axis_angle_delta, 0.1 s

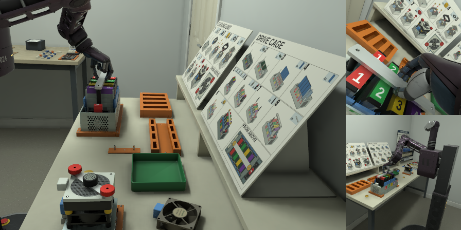R 396 129 171, 5 -1 -100, 100 -1 5, 19, tips 12 21 104, 20 53 106, 5 53 105, -8 36 47, -19 35 43. Base. Camera 531 -954 458, 12 92 -37, 99 -10 6

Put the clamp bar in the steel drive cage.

position: 0.0 0.0 -0.5; gripper: 0.4; thumb: 0.1 1.4 -0.4; index: -0.1 -0.7 -0.2; middle: 0.0 -0.6 -0.2; ring: 0.0 -0.1 0.1; little: 0.0 0.0 0.0
base: 0.0 0.0 0.0
